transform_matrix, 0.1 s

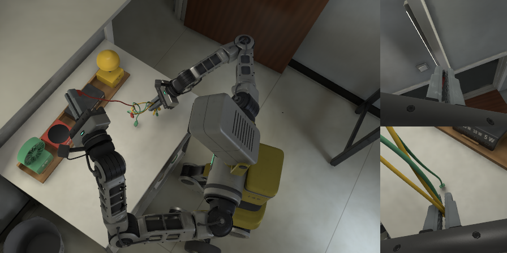R 401 -205 126, 54 41 -73, 63 -78 2, 6. L 525 94 670, 73 -68 9, -43 -36 83, 7. Base. Camera 214 473 1516, 0 -42 -91, -96 -27 12
right matrix: 0.562 0.627 0.540 0.401 0.473 -0.779 0.412 -0.205 0.679 0.024 -0.734 0.126; gripper: 0.006
left matrix: 0.529 -0.429 0.732 0.525 0.644 -0.359 -0.676 0.094 0.553 0.829 0.086 0.670; gripper: 0.007
base: 0.000 0.000 0.000

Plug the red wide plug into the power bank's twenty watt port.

left matrix: 0.529 -0.428 0.732 0.525 0.644 -0.359 -0.676 0.094 0.553 0.829 0.086 0.670; gripper: 0.000
